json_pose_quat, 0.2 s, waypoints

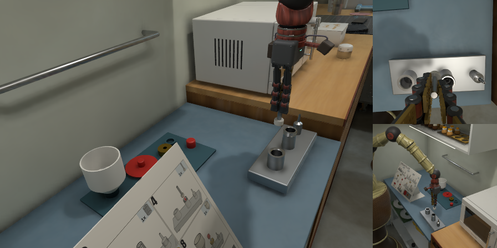R 335 -518 186, 1 0 -100, -30 -95 0, 9. Base. Camera 339 135 524, 34 -78 -53, -93 -35 -8
{"arm": {"position": [0.335, -0.518, 0.186], "rotation": [0.000, 0.988, -0.152, 0.004], "gripper": 0.009}, "base": [0.000, 0.000, 0.000]}

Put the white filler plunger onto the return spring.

{"arm": {"position": [0.307, -0.534, 0.186], "rotation": [0.002, 0.988, -0.152, -0.001], "gripper": 0.007}}
